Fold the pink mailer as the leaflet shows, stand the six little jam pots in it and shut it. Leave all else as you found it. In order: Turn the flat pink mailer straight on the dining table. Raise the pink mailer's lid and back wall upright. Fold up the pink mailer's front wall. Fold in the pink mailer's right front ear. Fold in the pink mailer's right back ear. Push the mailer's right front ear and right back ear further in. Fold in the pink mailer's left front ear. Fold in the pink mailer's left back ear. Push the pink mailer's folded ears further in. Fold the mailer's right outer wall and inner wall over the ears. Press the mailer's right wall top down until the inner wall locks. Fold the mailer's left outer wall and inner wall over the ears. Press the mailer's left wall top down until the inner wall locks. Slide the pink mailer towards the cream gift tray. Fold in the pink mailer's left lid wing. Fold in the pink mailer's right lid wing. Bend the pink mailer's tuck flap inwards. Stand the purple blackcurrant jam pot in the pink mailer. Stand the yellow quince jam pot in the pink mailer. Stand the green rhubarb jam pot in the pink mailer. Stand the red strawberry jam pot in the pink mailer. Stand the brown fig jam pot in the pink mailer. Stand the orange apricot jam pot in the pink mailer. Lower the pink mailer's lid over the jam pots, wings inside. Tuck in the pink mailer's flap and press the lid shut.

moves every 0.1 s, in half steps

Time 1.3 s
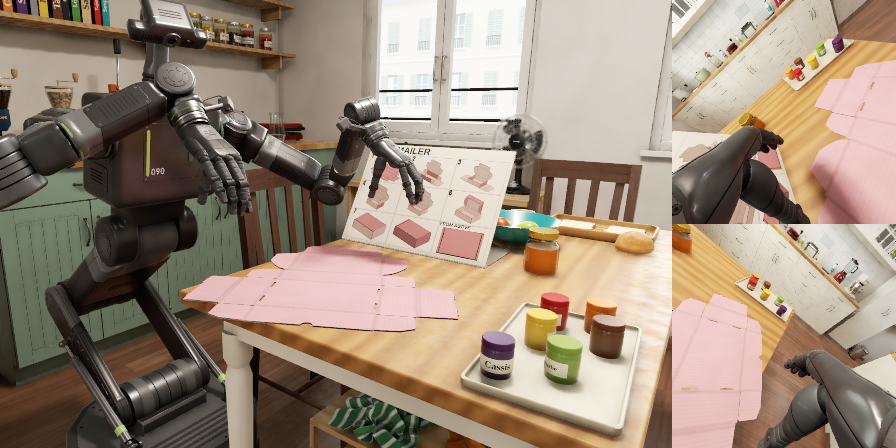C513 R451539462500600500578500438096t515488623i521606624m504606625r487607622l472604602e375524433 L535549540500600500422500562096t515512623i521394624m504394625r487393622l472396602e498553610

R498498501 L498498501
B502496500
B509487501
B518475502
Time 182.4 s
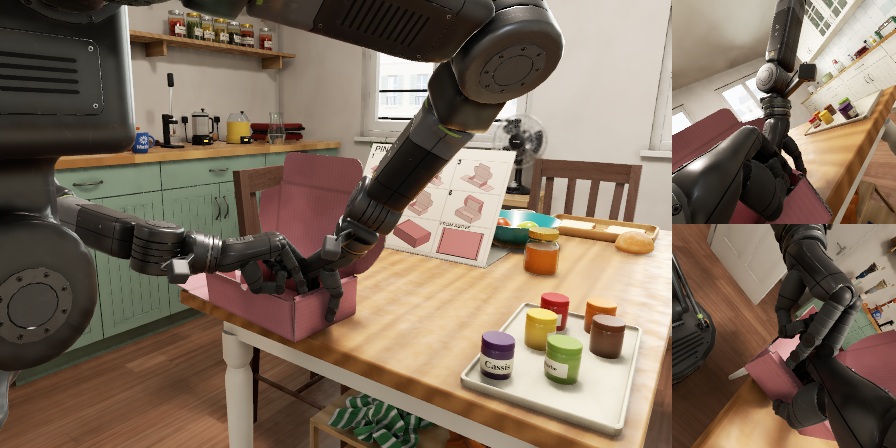C513 R496582440511598514414503550007t515535624i521558625m504556625r488553621l472555609e538482372 L487568432564575518428566480000t521456580i517450625m506457575r490460566l478461560e369535454

R498492501t500501500i500499500m500499500 L503514505
R498490501t500499500i500501500m500501500l500501500 L503506505
Rt500499500i500502500m500502500r500502500l500502500 L503498503i500504499
Rt500498500i500502500m500503500r500503500l500503500 L501490502i500505499
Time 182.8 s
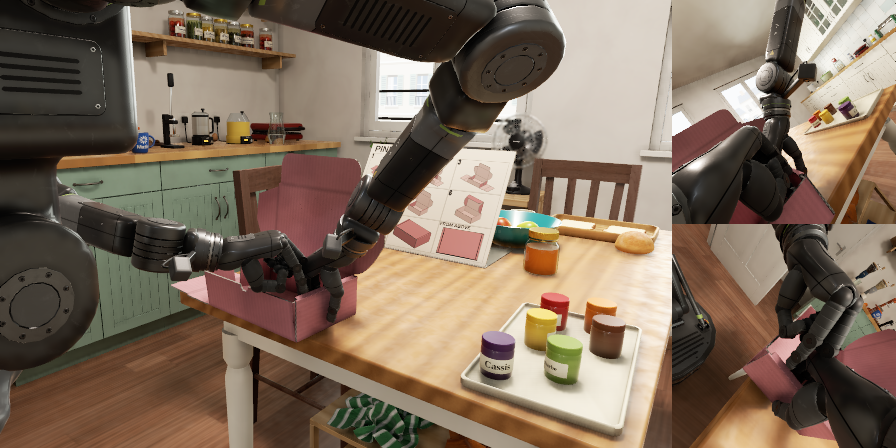C513 R496582440511598514414502550011t515533625i521561625m504557625r488555621l472556609e538482372 L487568433563576518427565479000t521456580i517452625m506457574r490460566l478461560e369535454

Rt500498500i500502500m500503500r500503500l500503500 L494482500i500503499
R496494499t500495500i500505500m500507500r500507500l500507500 L488472499i500499500
Rt500494499i500508500m500508500r500509500l499512500 L482466497
Rt500494499i500507500r500510500 L482468497i500498501m500499501
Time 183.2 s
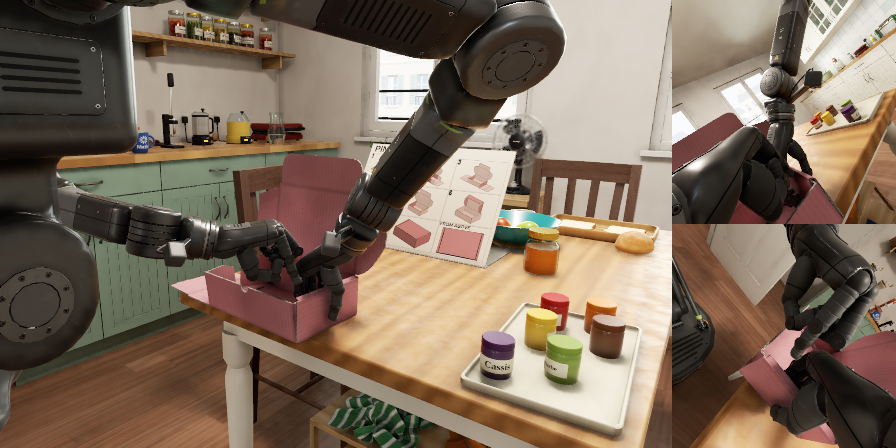C513 R496581441511598514414502550026t515527624i521568625m504565625r488563621l472567609e538481372 L485563433562577518426564479000t521456580i518454624m506457573r490460566l478461560e368533456

Ri500505500l500506500 L486478498
Rt499500500
Rt500502501
Ri500499500
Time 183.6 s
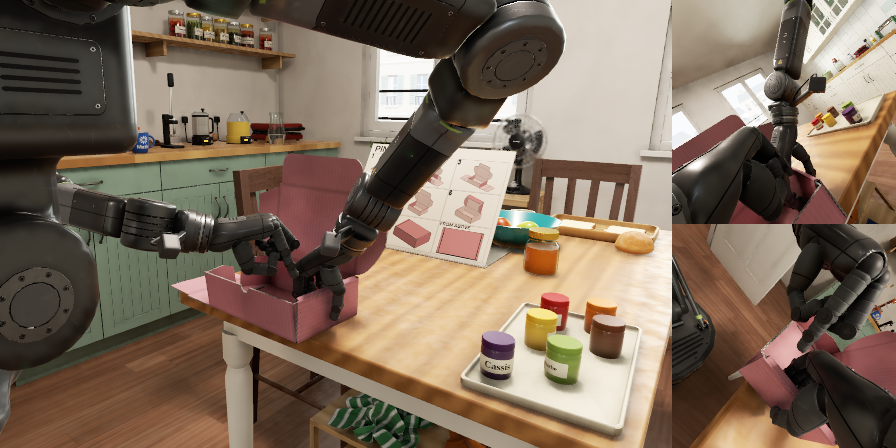C513 R496581440511598514414503550029t515525625i521572625m504567625r488568621l472570609e538481372 L484561432562577518426564479000t521456580i518453624m506457574r490460566l478461560e367532457

Rt500501500i500498500m501500500
Ri500497500
Ri500497500
L498498499
Ri500497500 L498498501
hold
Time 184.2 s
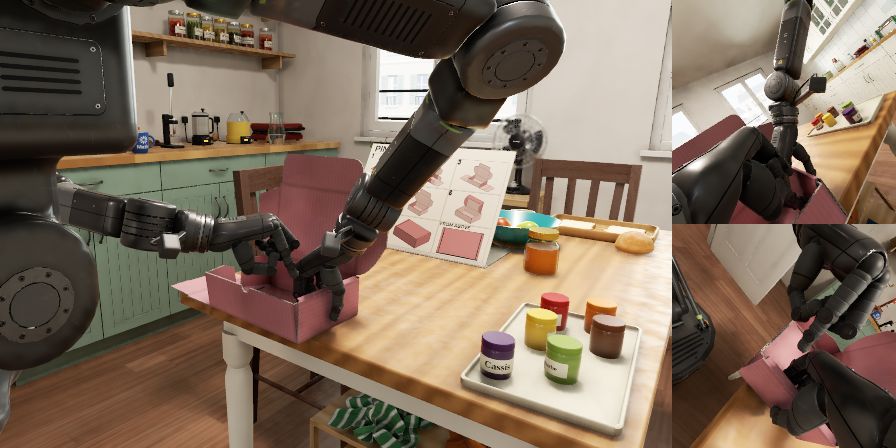C513 R496581440511598514414503550028t515525625i521569626m504567625r488568621l472570609e538481372 L484561433562577518426564479000t521456580i518452624m506457574r490460566l478461560e367532457

Rt500501500i500498499
hold
Rt501502500
L486494504
L462484516500502500500
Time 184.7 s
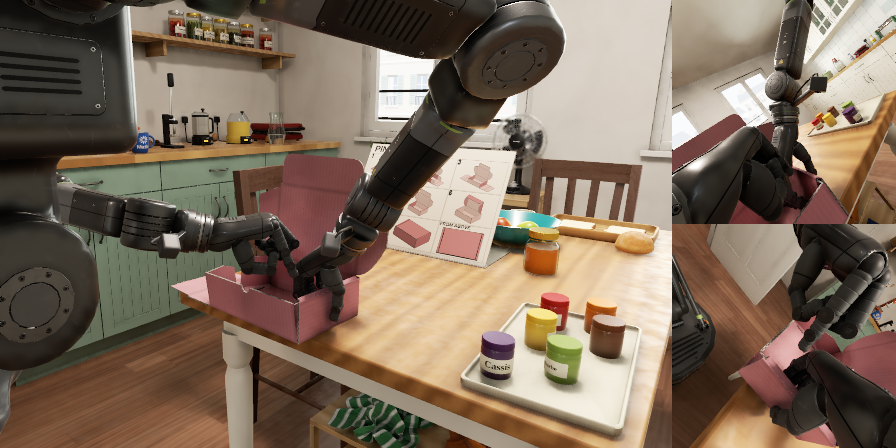C513 R496581440511598514414503550028t515526625i521569625m505567625r488568621l472570609e538481372 L483561433562577518426564479000t521456580i518452624m506457574r490460566l478461560e366532458

L435474531500504500500
L414466544500506500500
Rt500502499 L415470554499514502500
L431484559496528505500
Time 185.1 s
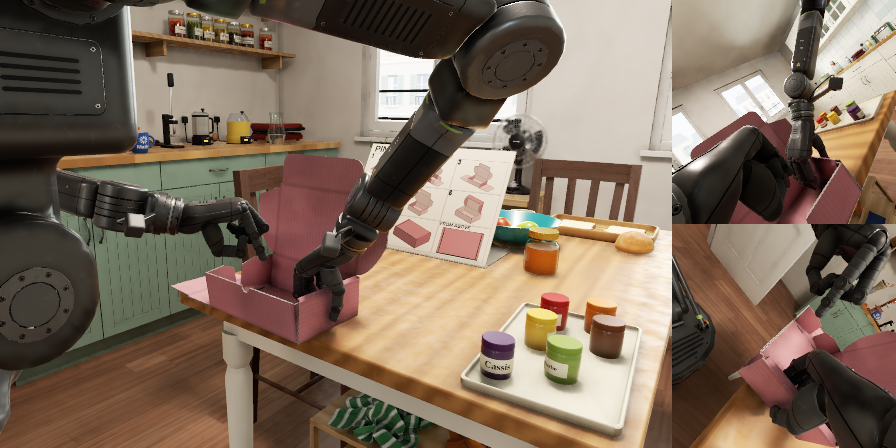C513 R496581440511598514414503550027t515526625i521569625m505567625r488568621l472570609e538481372 L469556440562577515425564483000t521456580i518452624m506457574r490460566l478461560e351522464

L453500559495538509500
L470512554495540511500
Rt500504499m500499499r500496500l500495500 L480514548495540511500
Rt500509498i500496499m500497499 L484516547495542511500
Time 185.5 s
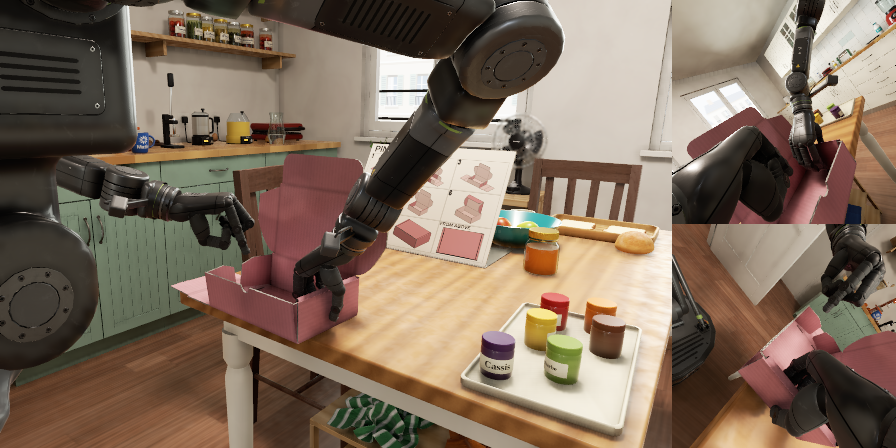C513 R496581440511598514414503550027t515526624i521569625m505567625r488567621l472569609e538481372 L462557451559581497419559501000t521456580i518452624m506457574r490460566l478461560e342508471

Rt501513497i500494499m500496499 L484516547495542511500
Rt501513497i500493499r500498500 L485516545495542511500
Rt501508499i500494499 L485518545495542511500
Rt500501500i500497499r500498500l500498500 L485518544495542511500
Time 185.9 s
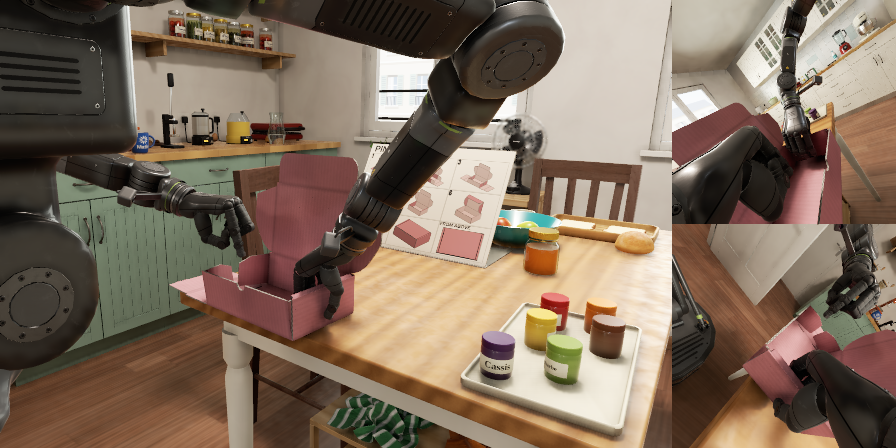C513 R496581441511598514414503550013t515536622i521565625m505563624r488563621l472565609e538481372 L458561459549584479418553522000t521456580i518452624m506457574r490460566l478461560e344506473

Rt500498501i500498500r500497500 L485516544495542511500
Rt500497501i500499500l500498500 L485516544497542512500
Rt500497501m500500501 L487516544497542512500
Ri500499500l500499500 L488516542497540512500
